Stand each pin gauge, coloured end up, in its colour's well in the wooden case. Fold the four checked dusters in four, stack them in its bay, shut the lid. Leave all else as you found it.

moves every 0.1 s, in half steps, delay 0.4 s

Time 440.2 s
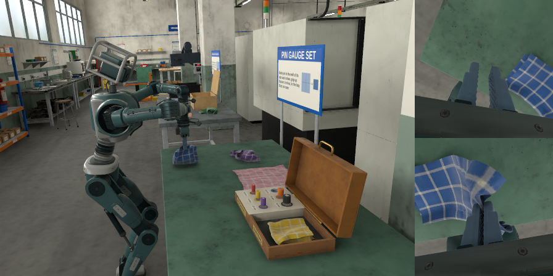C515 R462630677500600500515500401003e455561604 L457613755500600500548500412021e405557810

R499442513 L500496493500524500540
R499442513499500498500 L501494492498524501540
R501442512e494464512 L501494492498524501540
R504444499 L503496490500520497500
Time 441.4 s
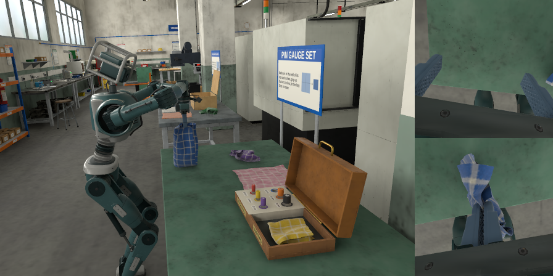C515 R465596675500600500515500401003e450547601 L458611750511599499504499400110e406558809

R514450461 L505500487501516484500
R514452461 L505500487501516484500
R515452462e481484484 L506502488499514484500
R511464473 L504500492499510488500
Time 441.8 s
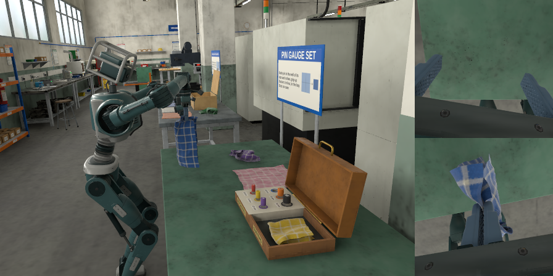C515 R468586667500600500515500401003e446545596 L460611747522598497493498400110e404558811

R504484488
R500498497 L500500497499502498500
hold
L500500500500500500500
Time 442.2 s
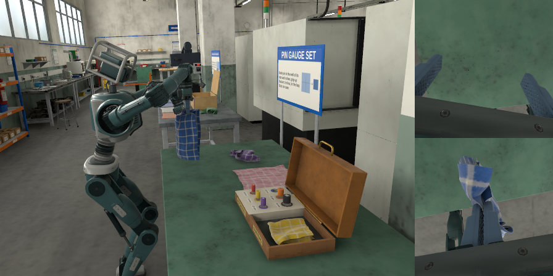C515 R471575659500600500515500401003e443542593 L461611744532594494482499402110e403559812

hold
L500500500 B500499500
B500496500
B501493500
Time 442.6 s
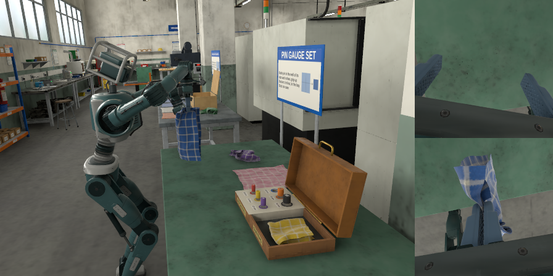C515 R471574658500600500515500401003e443542593 L461611744533594493481499402110e403559812

B501491500
B501489500
B501487500
B502485500
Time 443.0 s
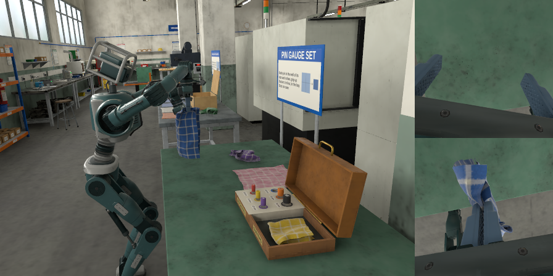C515 R471574657500600500515500401003e443542591 L461611743533594493481500402110e403559810

B502483500
B502480501
B502478501
B503477500
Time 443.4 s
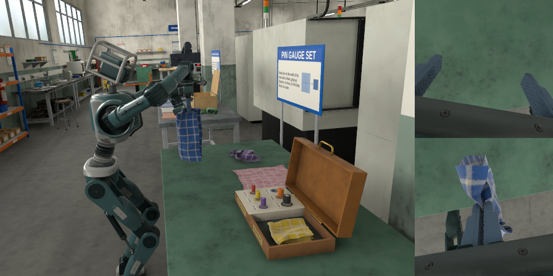C515 R473574652500600500515500401003e445542586 L462611738533594493481500402110e404559805

B503475500
B503473500
B503471501
B503470500
